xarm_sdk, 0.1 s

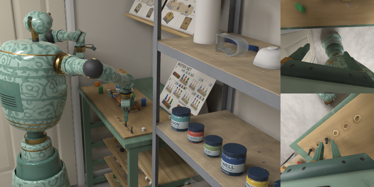R 187 -516 64, 2 2 -100, 84 54 2, 24. L 326 -94 231, 0 0 -100, -76 -64 0, 110. Base. Camera -1301 -1531 873, 80 49 -35, 53 -85 0
right.set_servo_cartesian([187.4, -516.0, 63.5, 178.8, -0.3, 122.6])
right.set_gripper_position(182)
left.set_servo_cartesian([326.5, -94.1, 230.9, 179.9, 0.1, -49.9])
left.set_gripper_position(850)
base.move(0.0, 0.0, 0.0)

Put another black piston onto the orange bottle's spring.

right.set_servo_cartesian([187.2, -515.3, 52.0, 178.7, -0.3, 122.5])
left.set_servo_cartesian([326.5, -94.3, 230.9, 179.9, 0.1, -49.9])
